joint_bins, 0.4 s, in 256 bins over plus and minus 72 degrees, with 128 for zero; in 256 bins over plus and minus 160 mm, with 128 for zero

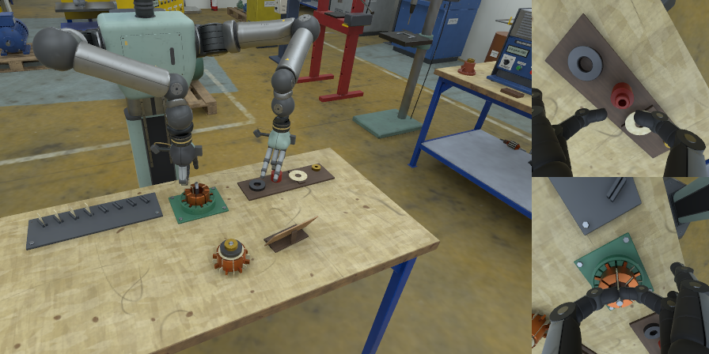R joints 107 10 -114 99 -65 17 22, 478 -3 102, -6 2 -100, -92 38 6, 0, tips 0 -10 128, 23 78 145, 0 5 130, -23 78 145. L joints 114 57 -129 113 -67 4 98, 473 334 76, 1 0 -100, -71 71 -1, 34, tips 0 27 129, 23 -103 129, 0 -25 131, -23 -103 129. Torso joints 748. Base. Camera 1402 -196 771, -73 38 -57, 43 90 5

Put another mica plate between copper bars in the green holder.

124 127 126 126 130 125 127 0 128 128 128 128 128 128 128 128 128 128 128 128 128 128 128 128 128 128 128 68 128 128 128 128 128 128 128 128 128 128 128 128 128 128 128 128
